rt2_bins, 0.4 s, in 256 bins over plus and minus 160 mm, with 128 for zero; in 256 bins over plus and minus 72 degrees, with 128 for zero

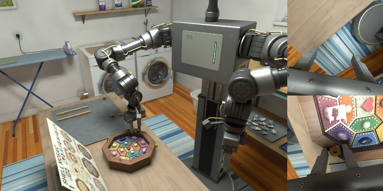R 414 -194 72, 0 0 -100, 97 -23 0, 34. L 430 318 214, 1 -3 -100, -93 -36 0, 80. Base. Camera 1020 530 763, -61 -65 -46, -71 70 -5

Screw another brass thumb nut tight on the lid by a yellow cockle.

0 126 123 152 128 128 130 162 128 128 128 128 128 128 69 128 128 128
